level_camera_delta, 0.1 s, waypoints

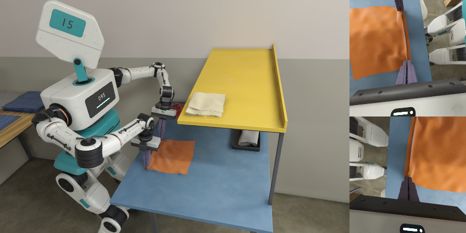R -207 816 920, -12 99 9, 95 14 -27, 2. L -150 816 1126, -21 93 -29, -95 -14 27, 2. Base. Camera 841, -4 52 85, 100 9 0

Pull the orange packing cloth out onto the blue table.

R499499500500500499522 L500500500499500500522 B500500500
